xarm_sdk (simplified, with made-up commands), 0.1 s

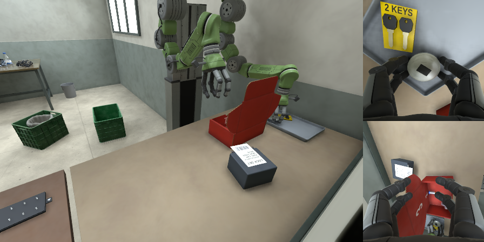R 463 -200 250, 34 -1 -94, -94 5 -34, 50, tips 19 -33 146, 18 33 146, -18 33 146, -18 -33 146. L 469 270 24, 1 0 -100, 74 -68 0, 64, tips 19 39 147, 18 -40 147, -18 -40 147, -18 40 147. Base. Camera 940 -636 488, -75 44 -50, 50 87 1
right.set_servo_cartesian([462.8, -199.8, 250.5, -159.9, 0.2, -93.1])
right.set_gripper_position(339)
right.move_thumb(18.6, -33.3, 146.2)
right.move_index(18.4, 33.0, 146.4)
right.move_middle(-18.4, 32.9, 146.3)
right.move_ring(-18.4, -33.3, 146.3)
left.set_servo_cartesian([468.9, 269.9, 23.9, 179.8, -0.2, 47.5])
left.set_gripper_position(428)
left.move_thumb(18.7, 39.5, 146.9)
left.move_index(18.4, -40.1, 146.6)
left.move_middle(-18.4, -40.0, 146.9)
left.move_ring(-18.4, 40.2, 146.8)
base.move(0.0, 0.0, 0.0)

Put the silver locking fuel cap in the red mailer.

right.set_servo_cartesian([463.1, -199.7, 250.4, -159.9, 0.2, -93.1])
right.set_gripper_position(341)
right.move_thumb(18.6, -33.4, 146.2)
right.move_index(18.4, 32.6, 146.2)
right.move_middle(-18.4, 32.6, 146.4)
right.move_ring(-18.4, -33.6, 146.0)
left.set_servo_cartesian([469.0, 269.9, 23.9, 179.8, -0.1, 47.5])
left.set_gripper_position(394)
left.move_thumb(18.7, 35.3, 145.9)
left.move_index(18.4, -32.2, 145.6)
left.move_middle(-18.4, -32.2, 145.9)
left.move_ring(-18.4, 32.5, 145.8)
base.move(0.0, -0.1, 0.0)
